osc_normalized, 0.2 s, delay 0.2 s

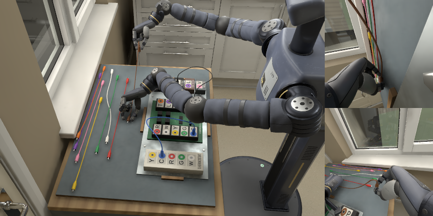R 640 -320 149, 0 70 -71, 100 -1 0, 0, tips 15 38 124, 16 59 126, 7 45 63, -10 43 56, -22 42 51. L 653 20 22, 9 83 -56, -100 10 -1, 10, tips 14 -29 124, 15 -64 126, 6 -44 74, -10 -40 66, -21 -39 60. Base. Camera 445 889 977, 5 -70 -71, -100 -8 1

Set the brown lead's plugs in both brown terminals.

[0.000, 0.000, 0.000, 0.000, 0.000, 0.000, 1.00, 0.000, 0.000, 0.000, 0.000, 0.000, 0.000, 0.000, 0.000, 0.000, 0.000, 0.000, 0.000, 0.000, 0.000, 0.000, 0.002, 0.000, -0.001, 0.000, 0.000, 0.000, 1.00, -0.003, -0.012, 0.000, -0.001, 0.015, -0.004, 0.000, 0.000, 0.000, 0.000, 0.000, 0.000, 0.000, 0.000, 0.000, 0.000, 0.000, 0.000]
